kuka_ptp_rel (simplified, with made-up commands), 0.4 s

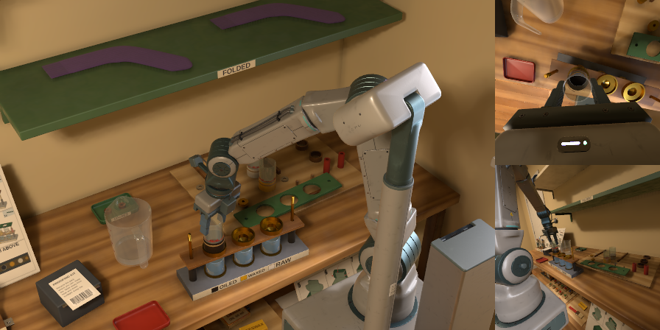R joints -26 7 18 120 -10 44 34, 382 277 185, 19 6 -98, 29 -96 -1, 49. Torso joints 517. Base. Camera -764 872 1328, 68 -41 -60, -53 -85 -1

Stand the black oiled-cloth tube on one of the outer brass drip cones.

PTP_REL {A1 -0.10, A2 0.55, A3 -0.05, A4 0.39, A5 -0.43, A6 -0.87, A7 0.42}
GRIP(45.1)
